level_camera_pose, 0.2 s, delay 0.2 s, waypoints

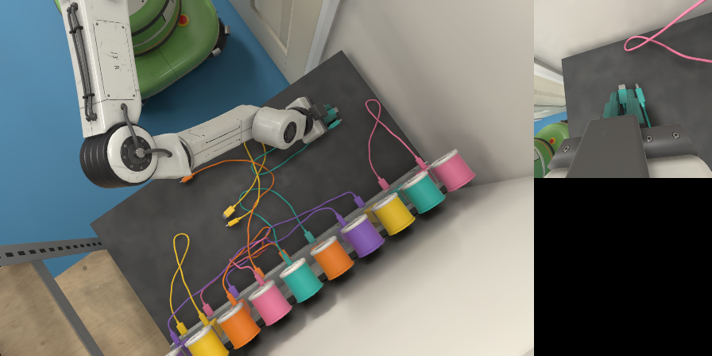R 151 1105 266, 57 76 32, 48 0 -88, 16. Base. Camera 1124, 0 100 10, 100 0 0
R538776316557576532548500412016 B500500500

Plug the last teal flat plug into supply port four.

R538773315557576531548500412000
